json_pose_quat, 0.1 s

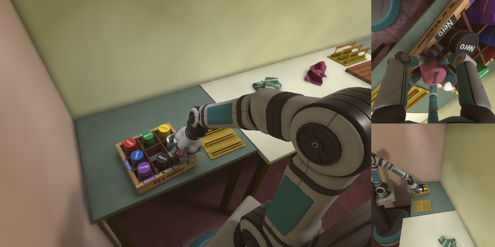R 464 -79 97, 33 7 -94, 87 -40 27, 56, tips 0 -37 146, 34 -11 146, 22 29 147, -21 28 147, -35 -12 147. Base. Camera 87 282 786, 49 -50 -71, -70 -71 1
{"arm": {"position": [0.464, -0.079, 0.097], "rotation": [0.063, 0.823, 0.542, 0.157], "gripper": 0.056, "thumb": [0.000, -0.037, 0.146], "index": [0.034, -0.011, 0.146], "middle": [0.022, 0.029, 0.147], "ring": [-0.021, 0.028, 0.147], "little": [-0.035, -0.012, 0.147]}, "base": [0.000, 0.000, 0.000]}

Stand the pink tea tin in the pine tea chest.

{"arm": {"position": [0.464, -0.079, 0.101], "gripper": 0.058, "thumb": [0.000, -0.038, 0.146], "index": [0.035, -0.011, 0.146], "middle": [0.023, 0.030, 0.147], "ring": [-0.021, 0.029, 0.147]}}
